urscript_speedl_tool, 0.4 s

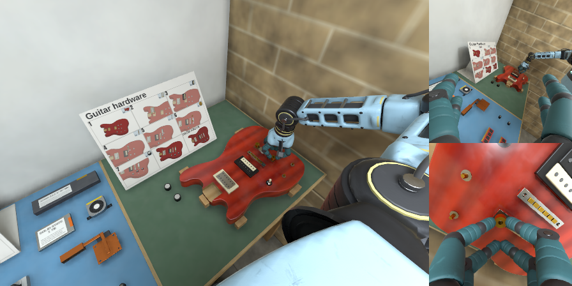R 225 586 463, 3 99 12, -97 0 23, 12, tips 18 -14 130, 19 14 131, -19 6 128, -19 -7 128. L -471 304 -61, 51 14 85, 82 -37 -44, 112, tips 19 66 131, 19 -66 131, -19 -66 131, -19 66 131. Base. Head -38 49. Camera 664, 0 75 66, 100 0 0

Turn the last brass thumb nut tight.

speedl(in_tool([0.000, 0.000, 0.000, 0.00, 0.00, 0.02]), a=5) # right
rq_move(255) # right
set_thumb([0.000, 0.000, 0.000]) # right
set_index([0.000, 0.003, 0.001]) # right
set_middle([0.000, 0.000, 0.000]) # right
set_ring([0.000, 0.000, 0.000]) # right
speedl(in_tool([0.000, 0.000, 0.000, 0.00, 0.00, 0.00]), a=5) # left
rq_move(0) # left
set_thumb([0.000, 0.000, 0.000]) # left
set_index([0.000, 0.000, 0.000]) # left
set_middle([0.000, 0.000, 0.000]) # left
set_ring([0.000, 0.000, 0.000]) # left
set_base([0.000, 0.000, 0.000])
set_head([0.00, 0.00])
